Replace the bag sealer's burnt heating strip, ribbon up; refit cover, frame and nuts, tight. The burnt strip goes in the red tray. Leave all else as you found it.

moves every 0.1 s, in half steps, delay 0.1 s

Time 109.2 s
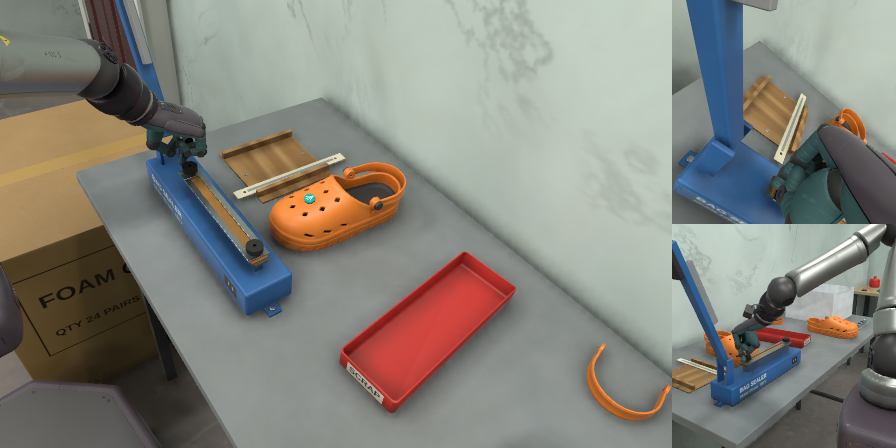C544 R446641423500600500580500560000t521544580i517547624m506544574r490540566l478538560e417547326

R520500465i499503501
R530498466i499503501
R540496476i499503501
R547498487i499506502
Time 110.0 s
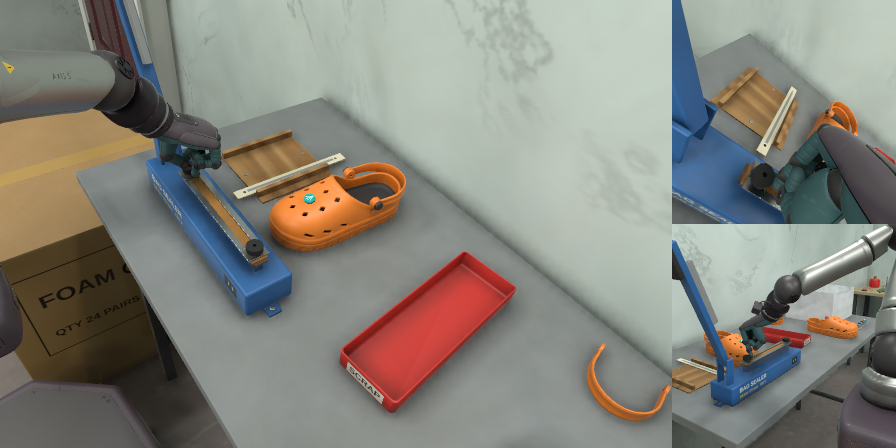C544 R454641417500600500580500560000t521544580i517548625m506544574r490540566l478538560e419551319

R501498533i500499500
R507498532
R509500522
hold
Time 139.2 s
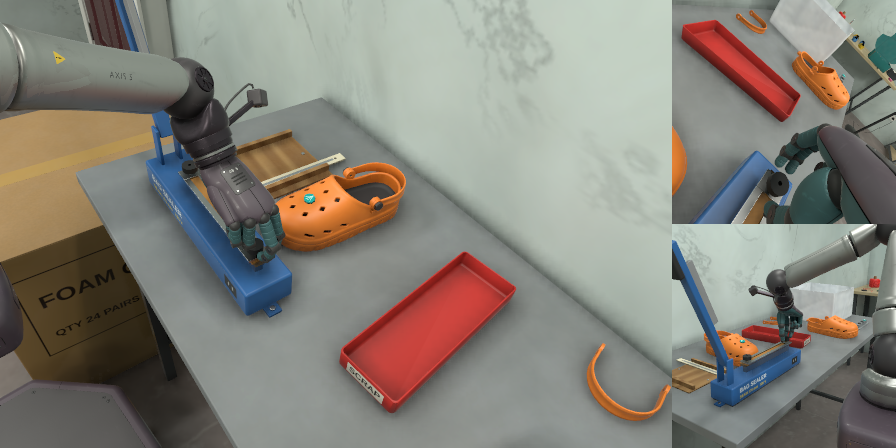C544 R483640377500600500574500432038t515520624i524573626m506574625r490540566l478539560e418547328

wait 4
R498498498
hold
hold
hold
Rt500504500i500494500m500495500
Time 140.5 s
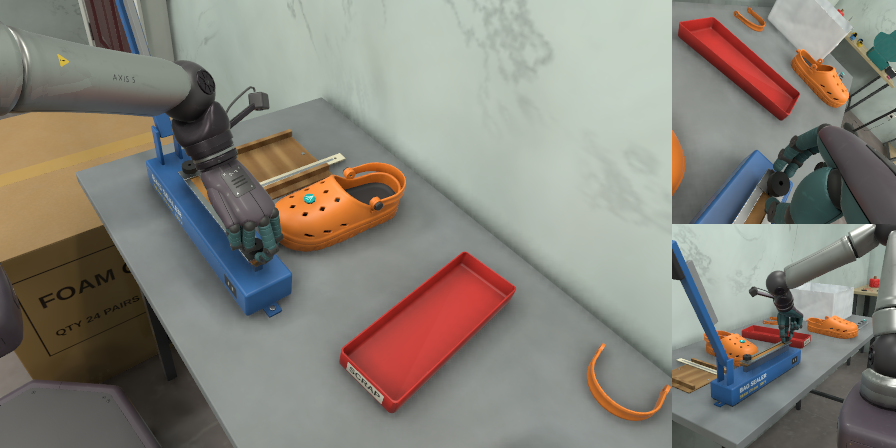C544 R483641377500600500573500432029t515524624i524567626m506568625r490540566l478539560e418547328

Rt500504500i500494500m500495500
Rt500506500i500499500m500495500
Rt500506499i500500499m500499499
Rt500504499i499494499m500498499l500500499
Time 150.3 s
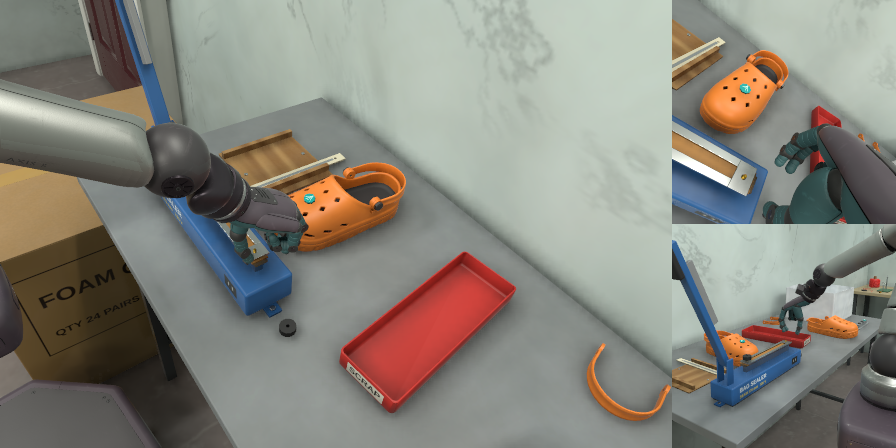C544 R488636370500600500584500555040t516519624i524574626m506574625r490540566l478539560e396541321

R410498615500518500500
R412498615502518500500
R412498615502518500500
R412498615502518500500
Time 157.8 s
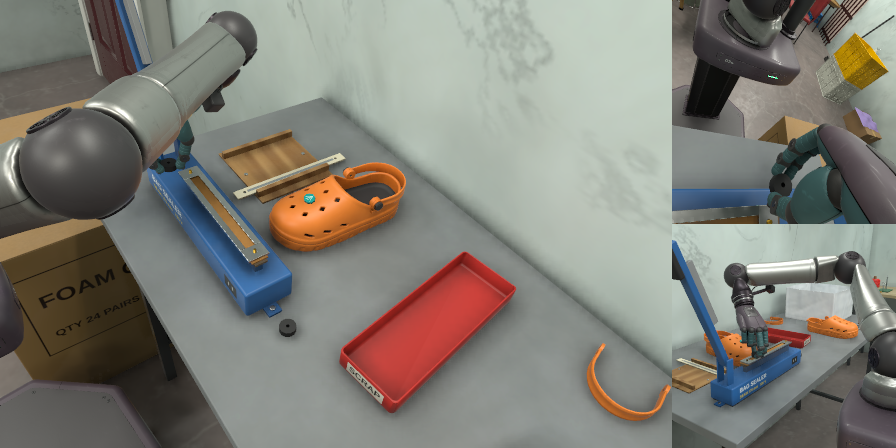C544 R443636414501600500401501483018t515530624i524561625m506565625r490543555l478542550e450577338

R433504452502580502500t502519494i498491497
R440516458500580502500i498491497
R451536466500580502500
R469566479500580500500
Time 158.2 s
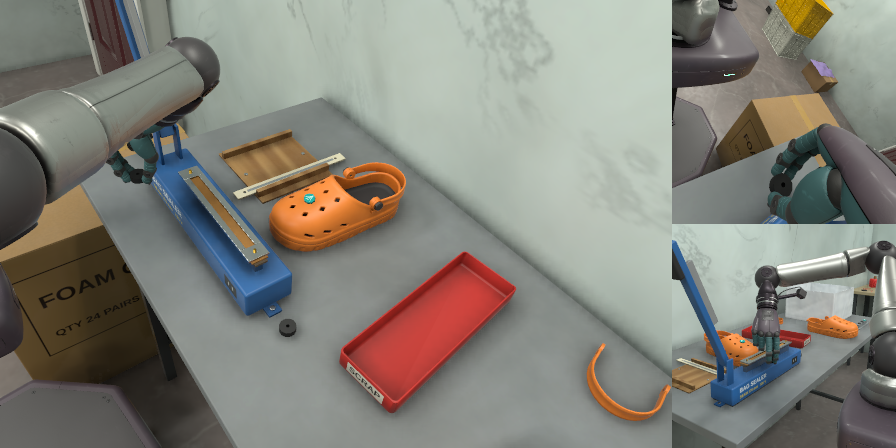C544 R431638406500600500406500535018t515530624i524561625m506565625r490543555l478542550e438568319

R484592489500578500500
R495608495500570500500
R498608498502558500500
R500590500502538498500
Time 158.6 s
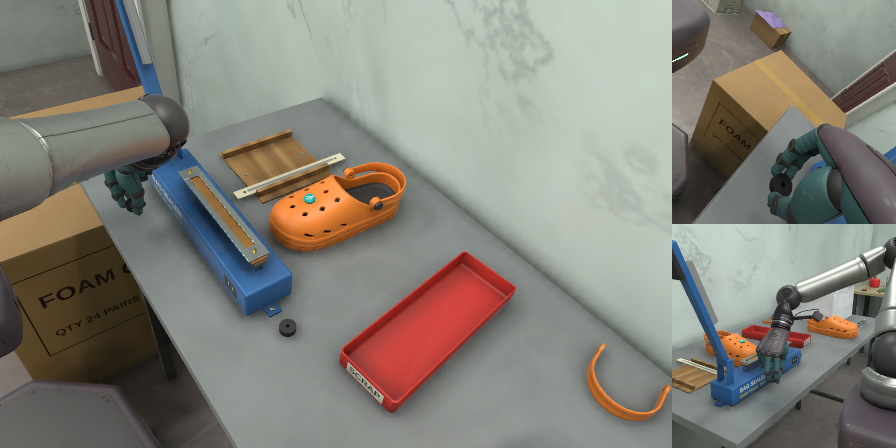C544 R428653404500600499430501572017t515530624i524560625m506565625r490543555l478542550e430565310

R498566500
R498536500
R498516500t501516495i498493498m500492497
R500504500500500500500t501513496i499494498m500493497
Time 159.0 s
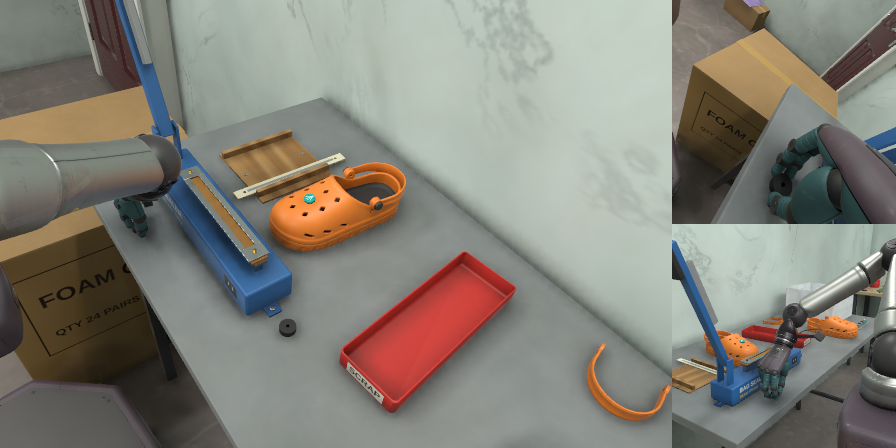C544 R428664404500600500440500580018t515530624i524561625m506565625r490543555l478542550e432566311

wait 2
Rt501510498i499495499m500495499
Rt500503500i499499500m500498500
Rt500499500i500501500m500501500
Rt500497500i500503500m500503500
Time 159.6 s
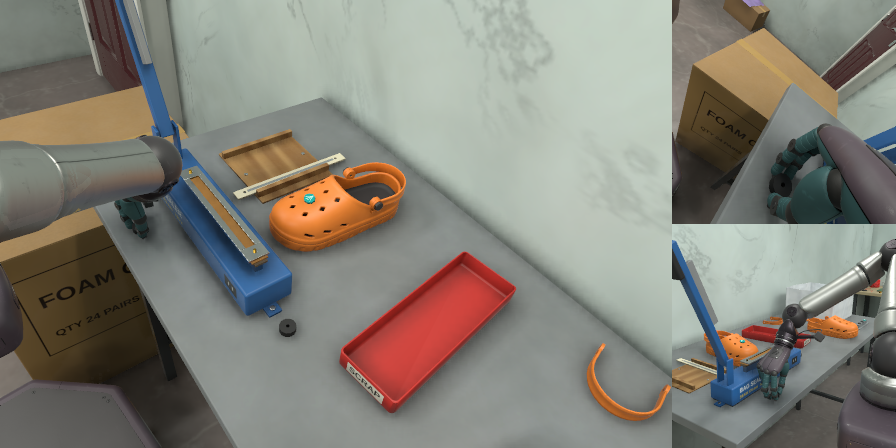C544 R428664404500600500440500580020t514529625i524561626m506565625r490543555l478542550e432567311

Rt500495500i500505500m500505500
Rt500490500i500513500m500510500r500498504l500498503
Rt501493500i500510500m500506500r500499503
Rt501496500m500502500r500498507l500499504
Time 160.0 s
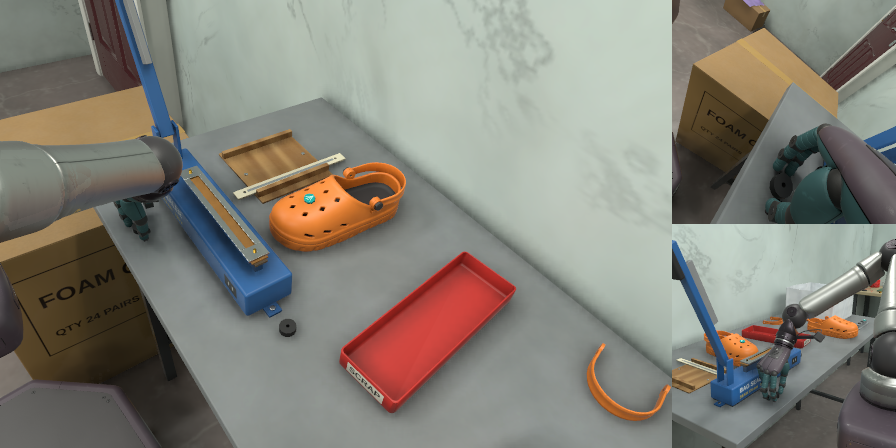C544 R428664404500600500440500580036t514521624i524571626m506573625r490542557l478541552e432567311

Rm500499500r500499504l501499503
Rl501498504
R498496500r500500502
R498478500i499500500l501499503
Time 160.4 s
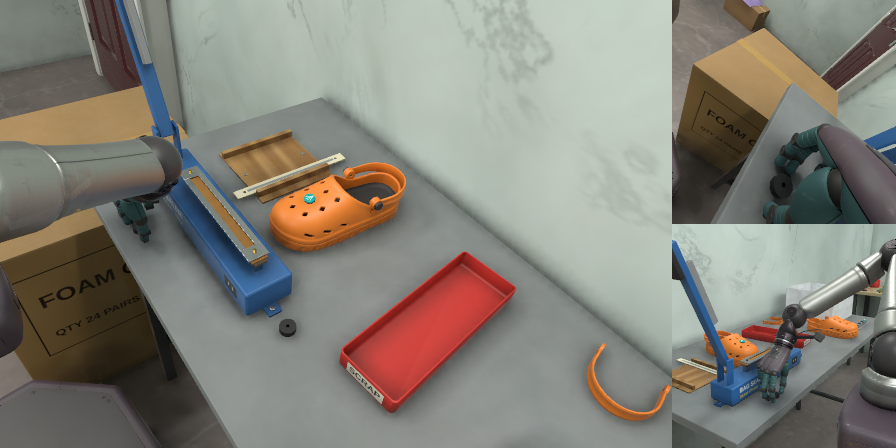C544 R428664404500600500440500580039t515519624i524574626m506574625r490540562l479539557e432567311

R498452498r500500502
R498416498r500500502
R500388500r500500502l500501501
R509374508
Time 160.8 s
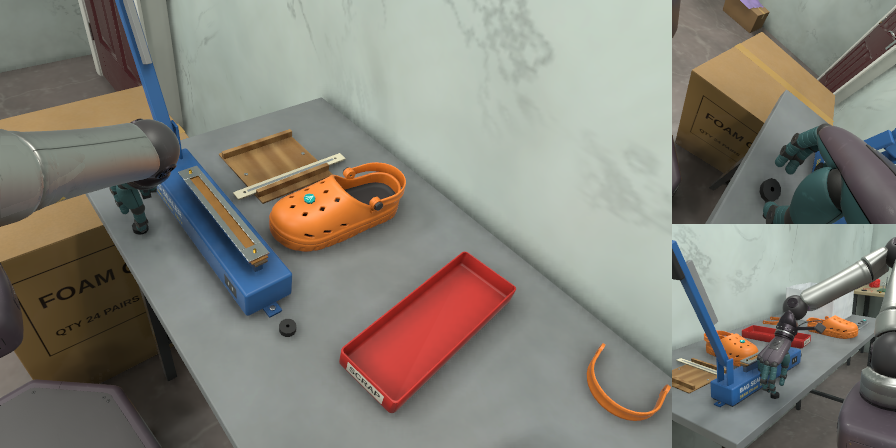C544 R428655404500600500440500580039t515519624i523574626m506574625r490540565l479538559e429564309

R525378518
R556414540
R587454561502500502500
R609484577
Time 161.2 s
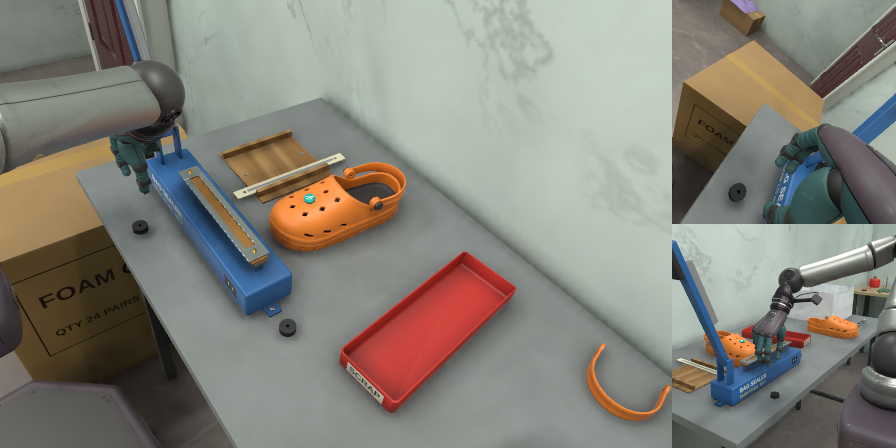C544 R434637408500600500440500580039t515519624i523574626m506574625r490540566l479539559e422559309

R618498582
R618500582502502500500
R616502582502502500500
R611514579
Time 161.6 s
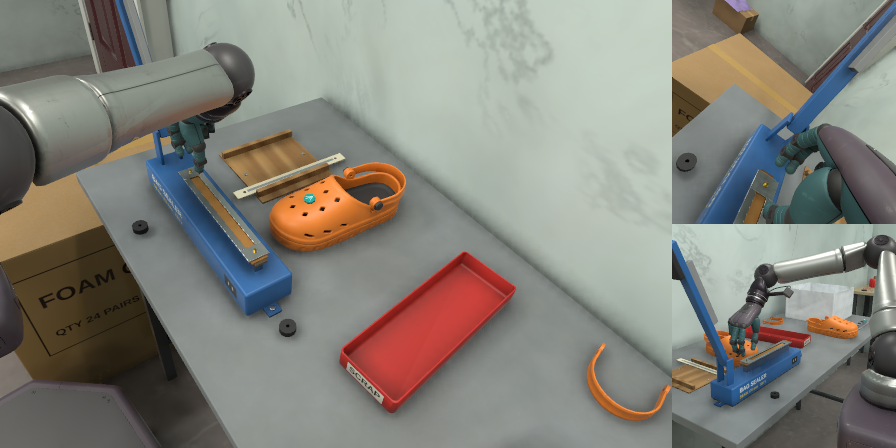C544 R454636422499600501440498580039t515519624i523574626m506574625r490540566l479539559e436564322

R600532571502500500500
R567570548
R535600524
R509604506e534556506
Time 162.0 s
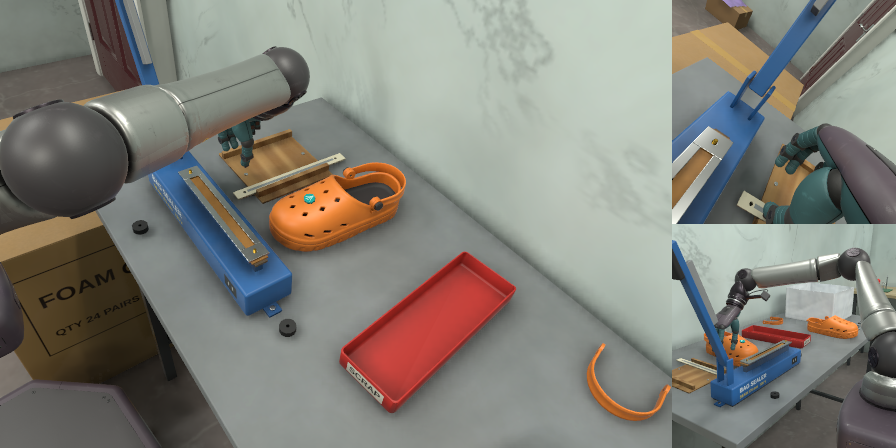C544 R470644433498600501440497580039t515519624i523574626m506574625r490540566l479539559e448574335

R500584500e524544500
R496550497
hold
hold
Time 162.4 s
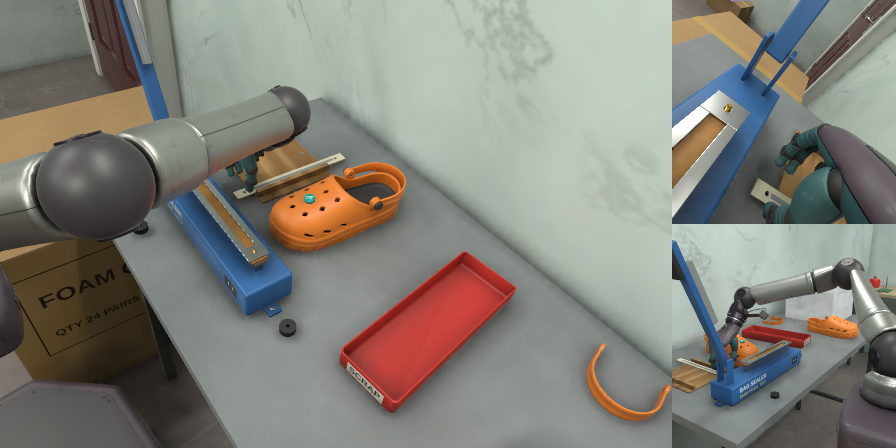C544 R470657433498600502440497580039t515519624i523574626m506574625r490540566l479539559e453582336

hold
hold
R500512498t500505499i500497499m500499500
R501528496500500498500t501516497i500491498m500493498r500500498l500500498
R501540496t500507499i500496499m500497499r499500500l500500499
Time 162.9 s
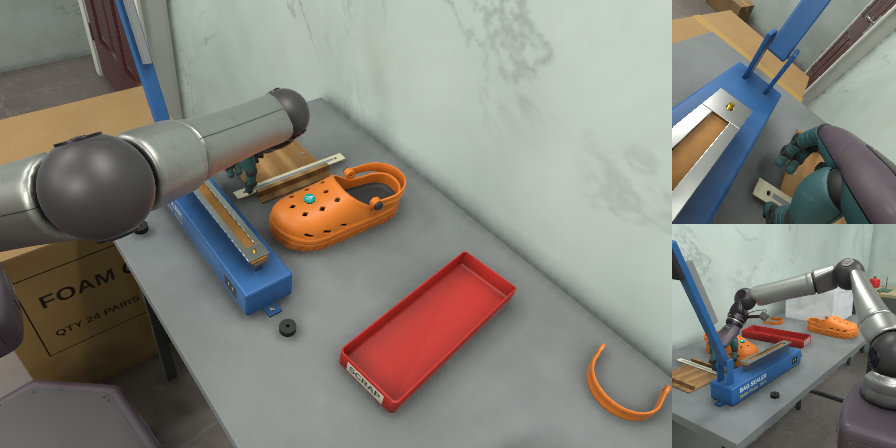C544 R470657433498600502440497580039t515519624i523574626m506574625r490540566l479539559e453582336

R498540498t501516496i499492499m500492498r500500498l500500498
R498528500t499493502i500503501m500502502r500500501l500500501
hold
Rt499487503i501505501
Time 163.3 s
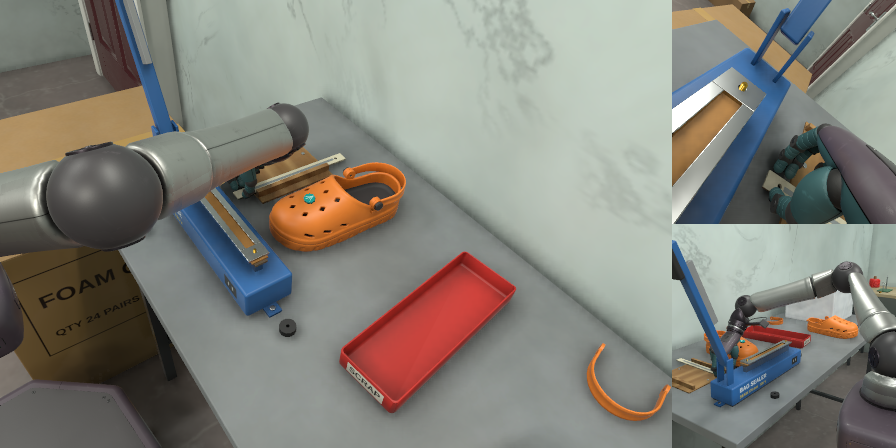C544 R470664433499600502440498580017t516534622i523566624m506567624r490540564l479539558e454585336

Rm500501500
Rt500493501
Rt500493501
Rt500503500i500495500m500495500
hold
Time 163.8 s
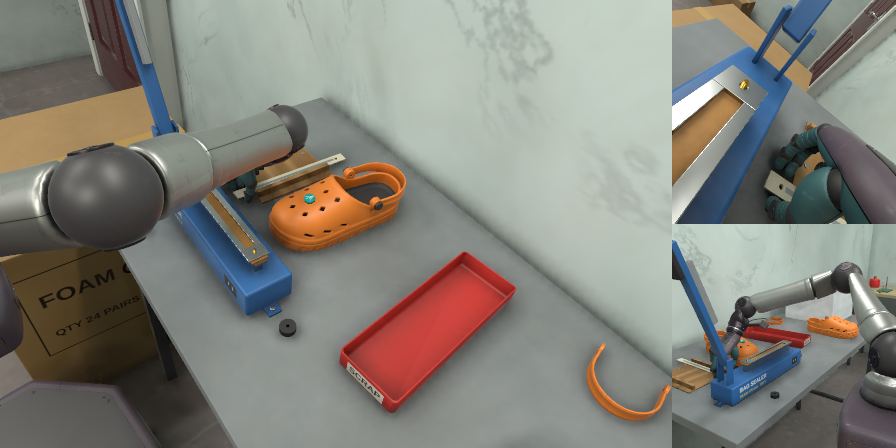C544 R470664433499600502440498580031t515525624i524571625m506570625r490540566l478539559e454585337

Rt500504500i500495500m500495500
Rt500504500i500495500m500495500
Rt500504500i500495500m500495500
Rt499500500i500495500m500495500
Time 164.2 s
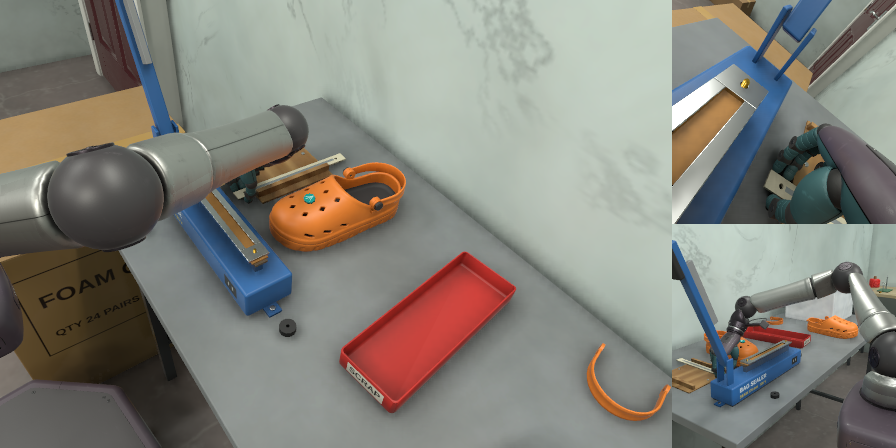C544 R471664432499600502440498580022t515527624i524564625m506564625r490540566l478539559e454585336

Ri500494500m500497500
Rt500505499i500498499m500498499
Rt501514496i499496498m500496497r500500498l500500498
Rt502522494i498493497m500493496r500500497l501500497
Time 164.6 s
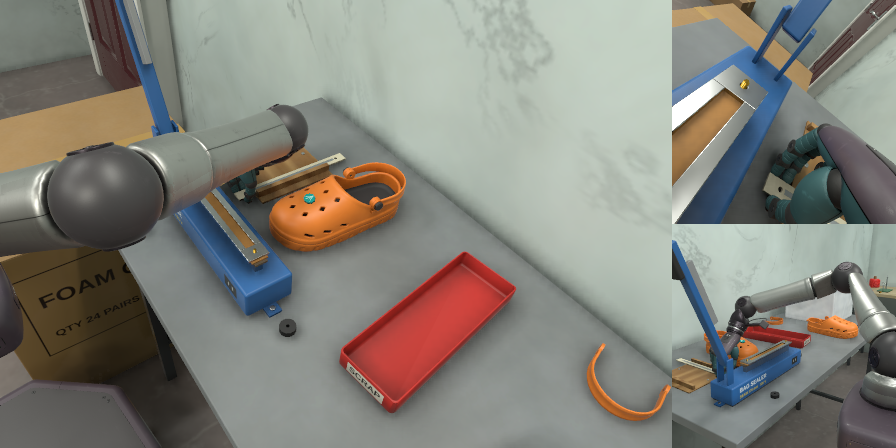C544 R470664433499600502440498580019t515526625i524560626m506561626r490540566l478539559e454585337

Rt502523493i498492497m500492496
Rt502521494r500500497l501501498
Ri499491497m499491497r500500497l501501498
Rl500500498
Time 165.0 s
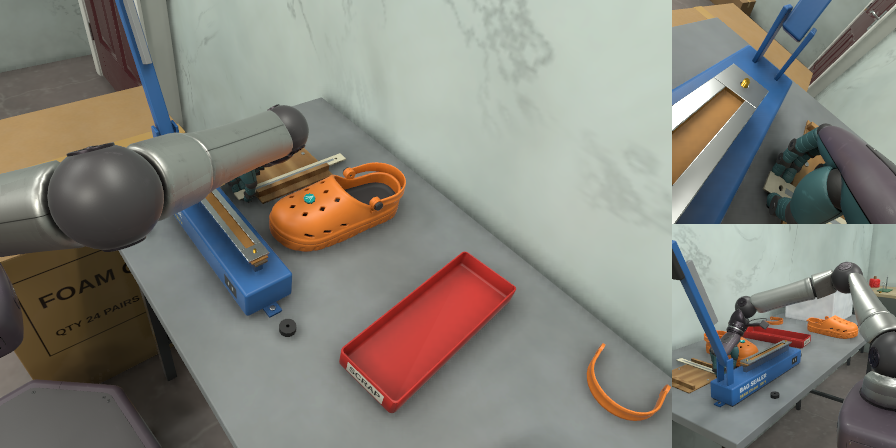C544 R471665432499600502440498580017t515529624i523561625m507561625r490540562l479540556e454585336

Rr500500497l500500498
hold
R496500501m500491496r500501497l500501498
R493498505
R488496512
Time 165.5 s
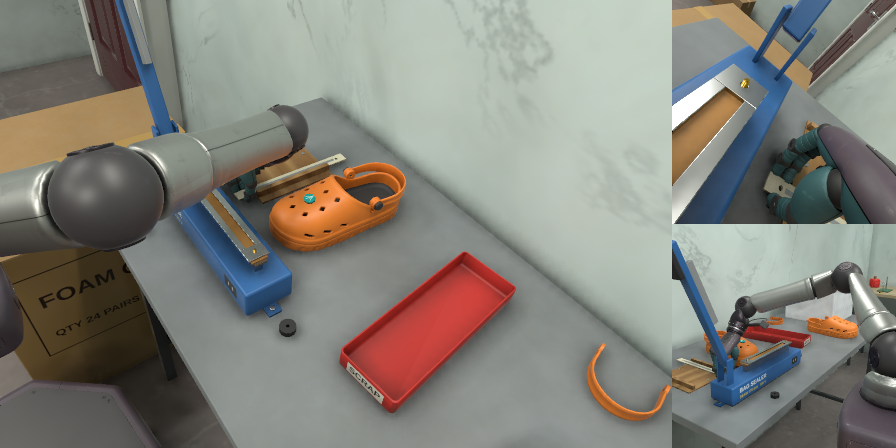C544 R470665433499600502440498580017t515529624i524561625m506561625r490541558l479541553e454585336

R483494517r499501499l500501499
R482496521
R483496519
R483498517r500501499l500500499
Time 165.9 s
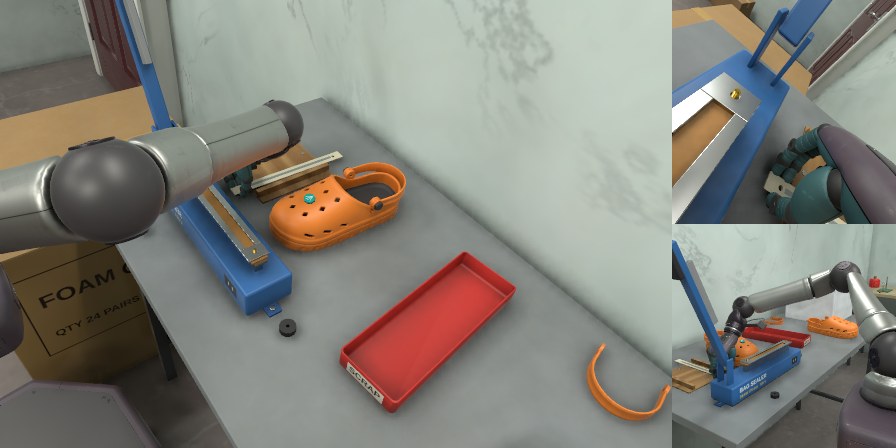C544 R468664436499600502440498580017t516529624i524561625m507561625r490542557l478542552e454584338

R488498512
hold
hold
hold
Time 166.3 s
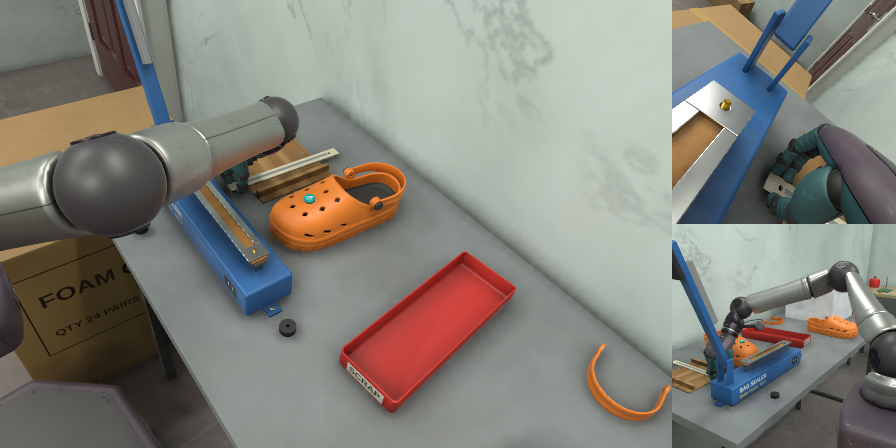C544 R466664438499600502440498580017t516529624i524561625m507561625r490542556l478542551e454584340

Rt501515496i499493498m499493497
Rt500505499i500498499m500498499
Rt500499500i500501500m500501500
Rt500497500i500503500m500503500
Rt500495500i500505500m500505500
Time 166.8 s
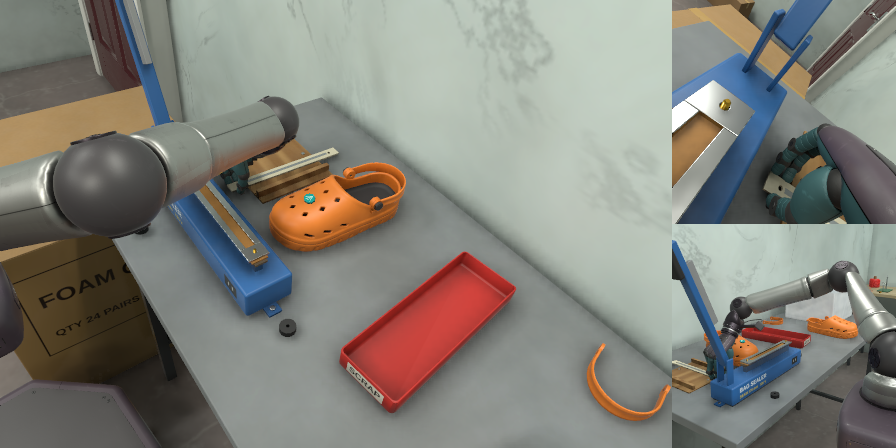C544 R466664438499600502440498580019t516528625i524562625m506562625r490542556l478542551e454584340

Rt500494500i500508500m500508500r500500503l500499504
Rt500498500i500506500m500506500r500499504l500499503
Rr500498507l501498506
R498496500r500500504l501500503
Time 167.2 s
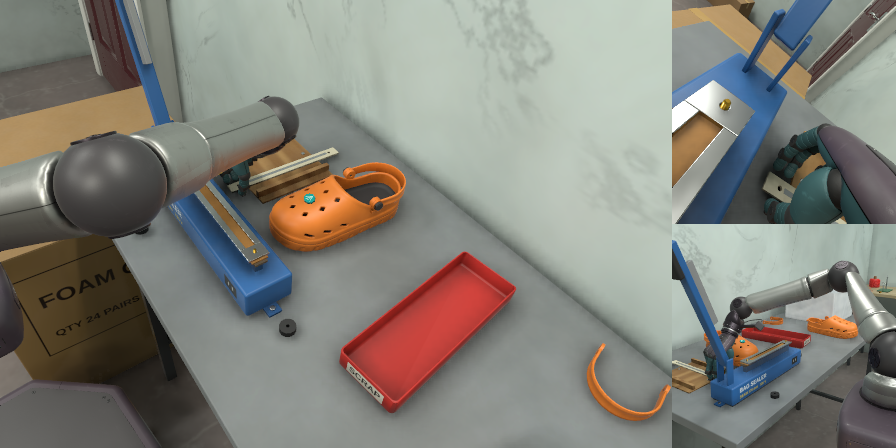C544 R466664438499600502440498580032t515522625i524569625m506569625r490542559l478541553e454584340

R498478500r500500503l500500503
R506458503r500500502l500500502
R533450524r500500502
R567458548500502500500r500500502
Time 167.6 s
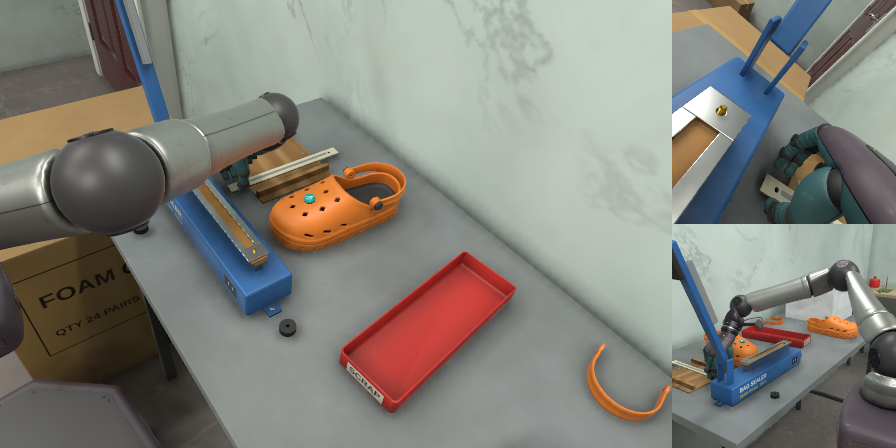C544 R466662438499600502440498580032t516523624i524570625m506570625r490541563l478540557e454583340

R594476570l501500501
R603490576r500499501
R590498566500502500500r500499501
R569500550l500499501
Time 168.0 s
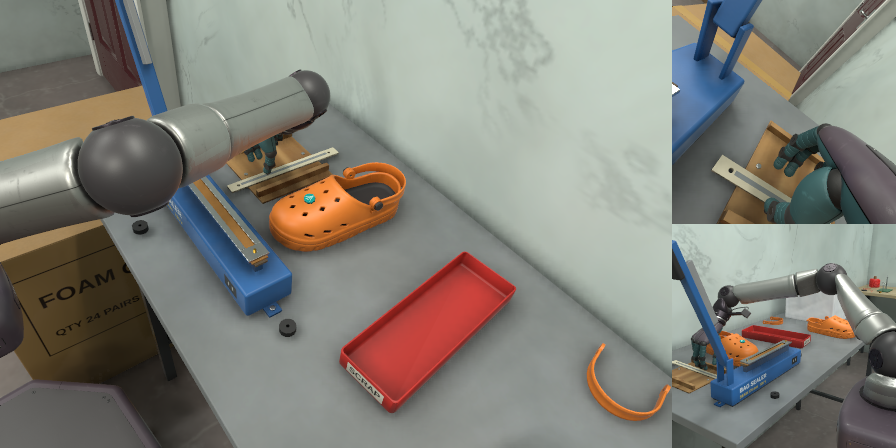C544 R480656448499600502441498581032t516523624i524570625m506570625r490541565l479540559e456587352

R540500527
R518498511
hold
hold
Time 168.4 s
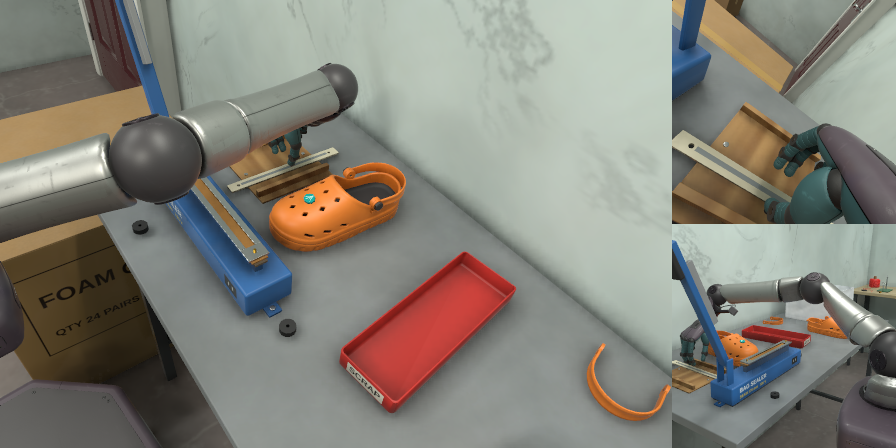C544 R489656454498600502441497581032t516523624i524570625m506570625r490540566l479539560e458593362

hold
R498514500500498500500
R496528501500496500500
R496540501
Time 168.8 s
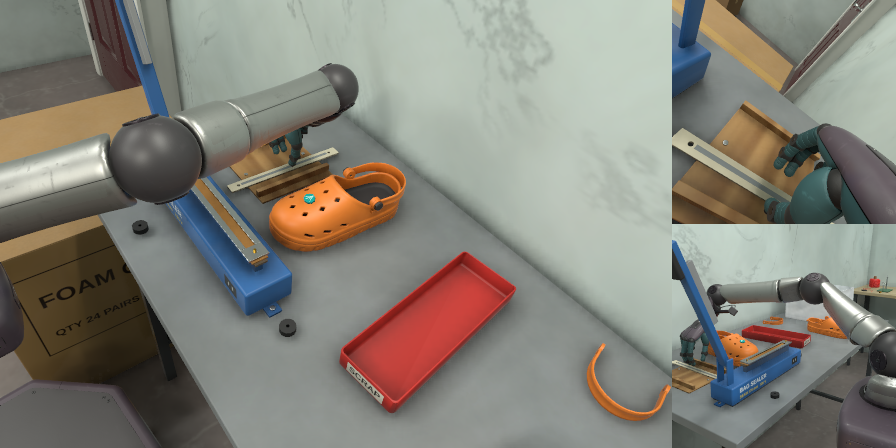C544 R490657454499600502441498581032t516523624i524570625m506570625r490540566l479539560e458593363

R498540500
R498528498
R498514498
hold
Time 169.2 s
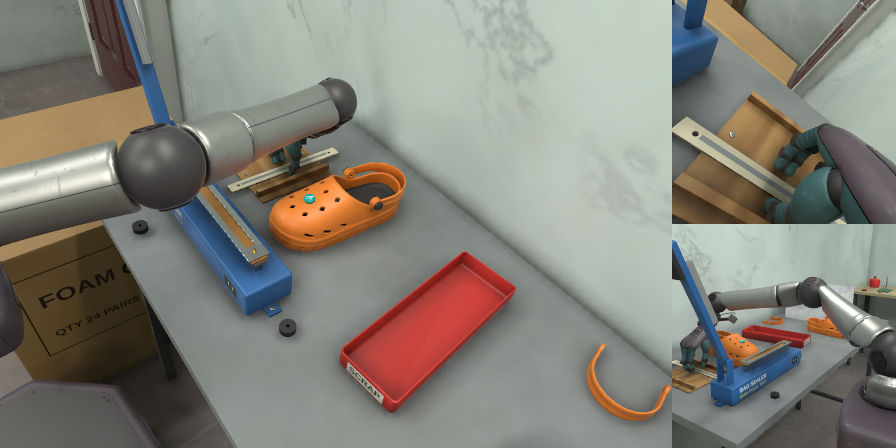C544 R489663454499600502440498580032t516523624i524570625m506570625r490540566l479539560e458597363

hold
Rt500505500i499495500m500495500
hold
Ri500495500m500495500
Rt500506500i500495500m500495500
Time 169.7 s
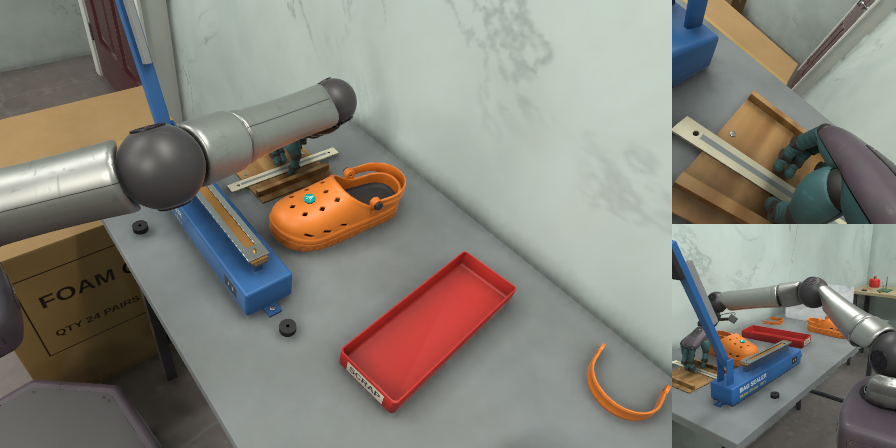C544 R489663454499600502440498580027t515525625i524566625m506566625r490540566l479539560e458597363

Rt500506500i500495500m500495500
Rt500506500i500495500m500495500
Rt500507499i500495500m500495500
Rt500507499i500495500m500495500
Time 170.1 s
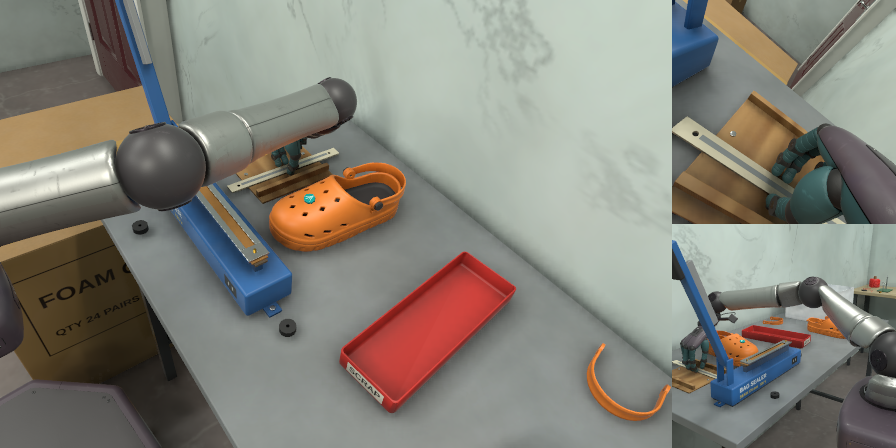C544 R489663454499600502440498580017t515528625i524561625m506561625r490540566l479539560e458597363

Rt500504499i500499500m500499500
Rt500510497i499497498m500497498r500500499l500500499
Rr500500497l501501498
Rt500510498i499496499m500496498l501500497
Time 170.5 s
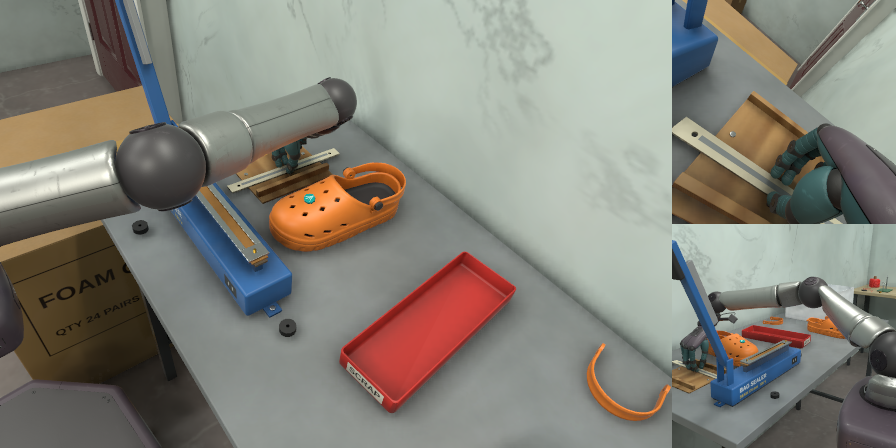C544 R489663454499600502440498580011t515532624i523557625m507558625r490540566l478539559e458597363

Rt501507499r500500497l500500498
Rt501508498m499496499r500501498l500500498
hold
Rt501510497i500497499m499495498r500501498l500501498
Rt501511497l502499501
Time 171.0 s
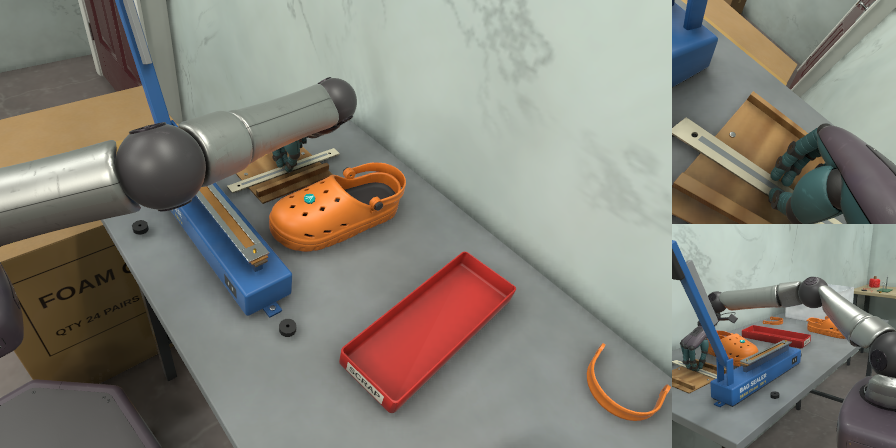C544 R489663454499600502440498580007t515534624i523555625m506558625r490541562l479539556e458597363

Rm500495498l502499501
Rr500500499
Rl501498501
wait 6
R498494500
R498484500
R498472500e498496500
R498466498l500499502
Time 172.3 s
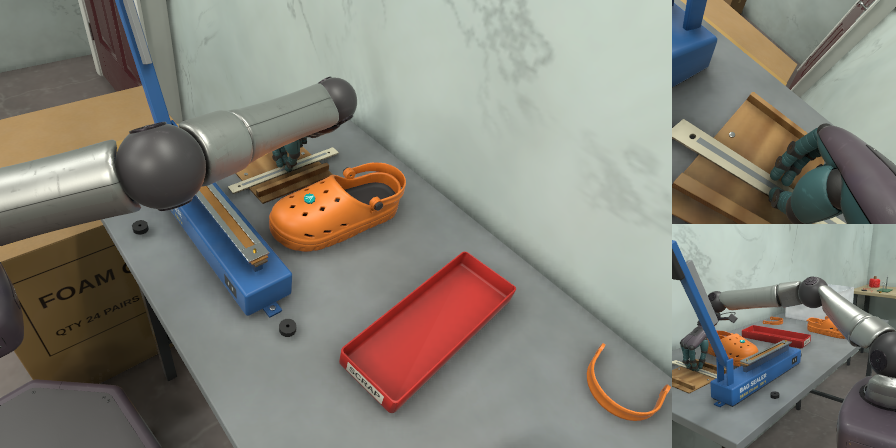C544 R489662455499600502440498580006t515535624i523555625m506558626r490541560l480537557e458596363

R498474498t501508498m500492497
hold
Rm499492496l501499502
hold
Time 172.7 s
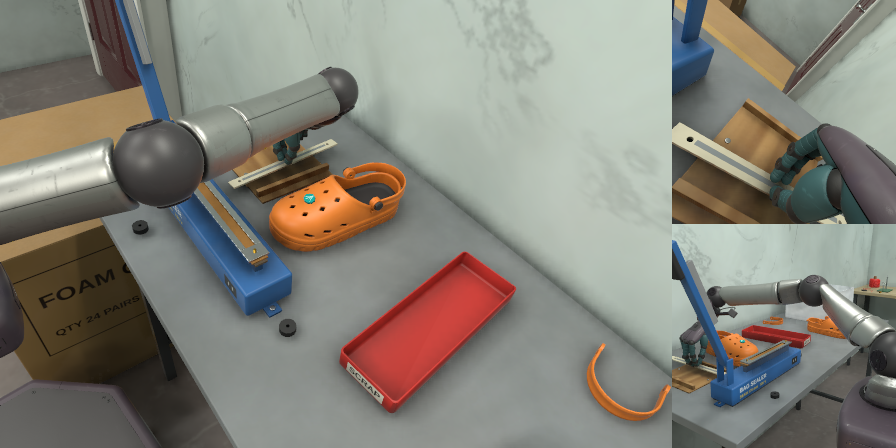C544 R489658454499600502440498580004t515537624i523553624m507559627r490541560l480536559e458595363

hold
R498490500500510500500
R496482501500522500500
R495478503500544500500
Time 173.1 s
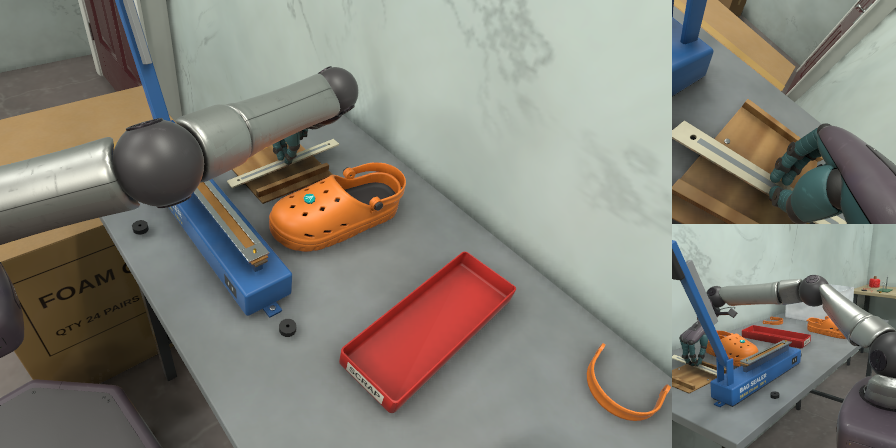C544 R489658455499600502441498581004t515536624i523553624m506559626r490541560l480535560e458595363

R493480505500560500500
R493486505500572500500
R491490505500574500500
R491492507502576498500
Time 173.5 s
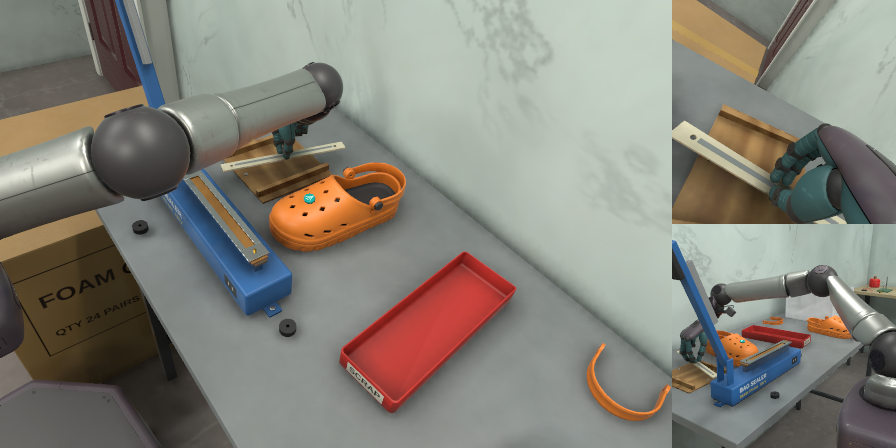C544 R489655455499600502468498595004t515536624i523553624m506559626r490541560l480535560e455586356

R493494507502576498500
R490494509500576498500
R490496509500576500500
R491496507500576500500
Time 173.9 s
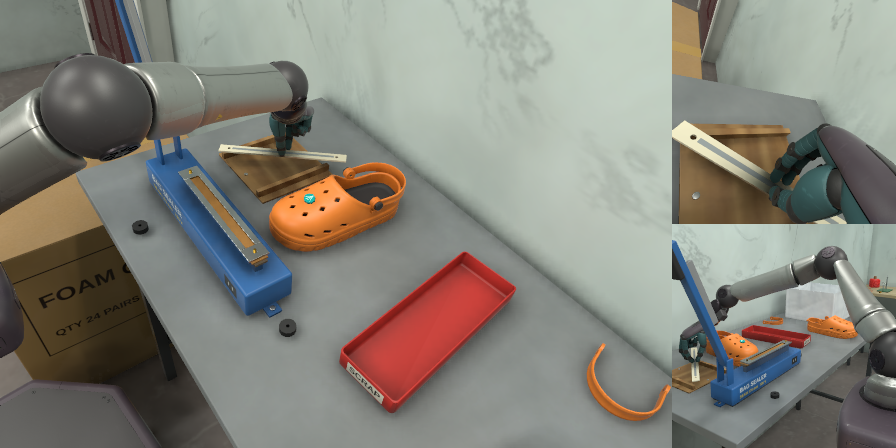C544 R487654457500600502512498599004t515536624i523553624m506559626r490541560l480535560e447571356

R493498507500578500500
R493496507500578500500
R493498507500576498500
R493500507500572498500
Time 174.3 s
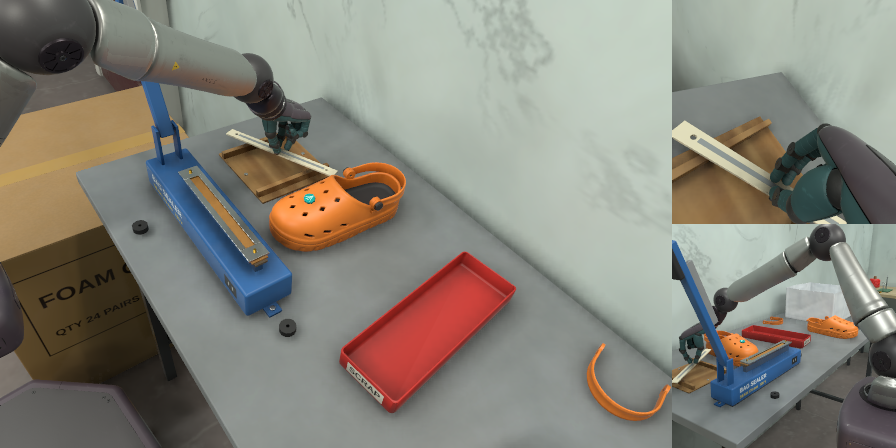C544 R486655458500600501554499584004t515536624i523553624m506559626r490541560l480535560e431557370

R495506507500564498500
R497516506500546498500
R498526502
R498524498
